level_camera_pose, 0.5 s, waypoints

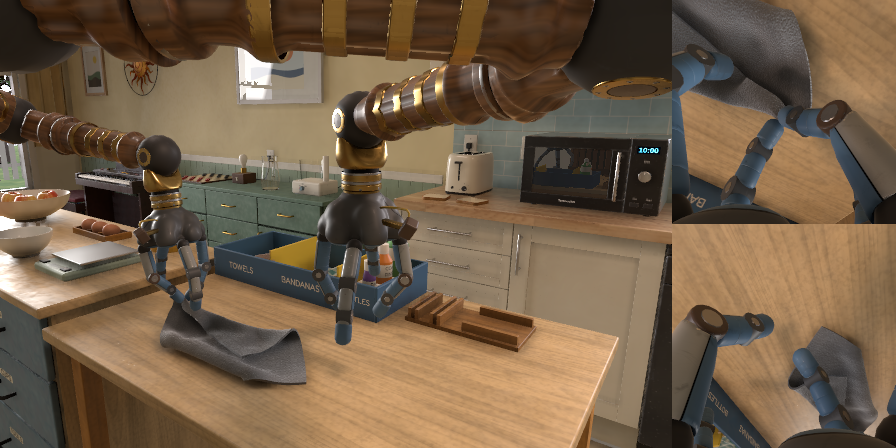R 39 294 711, 1 100 -1, -98 1 22, 35, tips 0 -27 179, 138 0 162, 0 27 179, -139 0 161. L -315 364 932, 11 99 -9, -80 4 -60, 1, tips 0 5 176, 75 0 179, -1 -15 178, -139 0 161. Base. Camera 437, 0 23 97, 100 0 0
R510574428501600499402501522035t500500500i500500500m500500500r500500500 L421591483511599491420504440001t500500500i500500500m500500500r500500500 B500500500

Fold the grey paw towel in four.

R487576441500600500401500512035i501500500 L420590484517598486421505439000t500490493m501513493
